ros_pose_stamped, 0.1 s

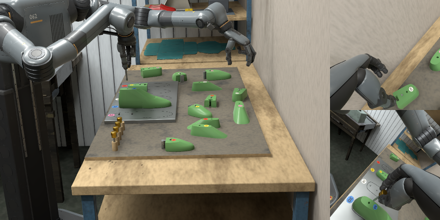R 381 139 199, -1 2 -100, -50 86 2, 8, tips 16 34 124, 25 60 126, 6 58 124, -13 42 57. L 720 454 170, 0 0 -100, -97 -22 0, 60, tips 16 -9 123, 27 -85 125, 6 -85 124, -13 -40 66. Base. Camera 1510 -1319 634, -52 79 -32, 84 53 -4
right_pose: {position: {x: 0.3814, y: 0.1393, z: 0.1990}, orientation: {x: 0.260, y: -0.966, z: -0.009, w: 0.004}}
right_gripper: {position: 0.0082}
right_thumb: {thumb_x: 0.0163, thumb_y: 0.0344, thumb_z: 0.1236}
right_index: {index_x: 0.0247, index_y: 0.0603, index_z: 0.1256}
right_middle: {middle_x: 0.0056, middle_y: 0.0578, middle_z: 0.1244}
right_ring: {ring_x: -0.0135, ring_y: 0.0421, ring_z: 0.0567}
left_pose: {position: {x: 0.7199, y: 0.4540, z: 0.1695}, orientation: {x: 0.783, y: -0.623, z: 0.002, w: 0.001}}
left_gripper: {position: 0.0597}
left_thumb: {thumb_x: 0.0164, thumb_y: -0.0087, thumb_z: 0.1235}
left_index: {index_x: 0.0270, index_y: -0.0846, index_z: 0.1248}
left_middle: {middle_x: 0.0056, middle_y: -0.0851, middle_z: 0.1244}
left_ring: {ring_x: -0.0131, ring_y: -0.0400, ring_z: 0.0664}
base: {forward: 0.0000, left: 0.0000, turn_left: 0.000}

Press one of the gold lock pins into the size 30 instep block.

right_pose: {position: {x: 0.3815, y: 0.1396, z: 0.1858}, orientation: {x: 0.260, y: -0.965, z: -0.013, w: 0.006}}
right_gripper: {position: 0.0000}
right_thumb: {thumb_x: 0.0192, thumb_y: 0.0526, thumb_z: 0.1173}
right_index: {index_x: 0.0237, index_y: 0.0479, index_z: 0.1213}
right_middle: {middle_x: 0.0056, middle_y: 0.0501, middle_z: 0.1205}
right_ring: {ring_x: -0.0132, ring_y: 0.0413, ring_z: 0.0572}
left_pose: {position: {x: 0.7199, y: 0.4539, z: 0.1695}, orientation: {x: 0.783, y: -0.623, z: 0.002, w: 0.001}}
left_thumb: {thumb_x: 0.0165, thumb_y: -0.0080, thumb_z: 0.1235}
left_index: {index_x: 0.0270, index_y: -0.0848, index_z: 0.1248}
left_middle: {middle_x: 0.0056, middle_y: -0.0854, middle_z: 0.1243}
left_ring: {ring_x: -0.0131, ring_y: -0.0400, ring_z: 0.0665}
